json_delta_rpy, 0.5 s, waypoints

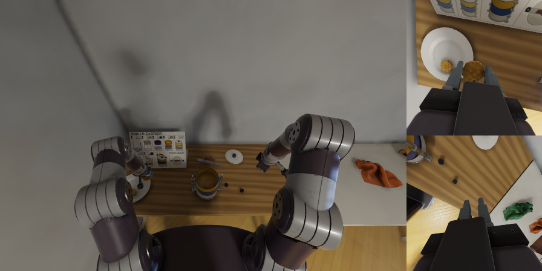R 438 -326 312, 28 -10 -95, 71 -65 28, 20. L 483 358 158, 30 12 -95, 0 -99 -12, 51. Base. Camera 25 -1 954, 72 -1 -70, -2 -100 0

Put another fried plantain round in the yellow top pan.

{"right": {"position": {"x": 0.0, "y": -0.8, "z": 0.1}, "rotation": {"roll": 0.0, "pitch": -0.1, "yaw": 0.0}}, "left": {"position": {"x": -9.1, "y": -185.3, "z": 66.3}, "rotation": {"roll": 0.6, "pitch": 1.1, "yaw": -27.9}, "grip": 0.51}}
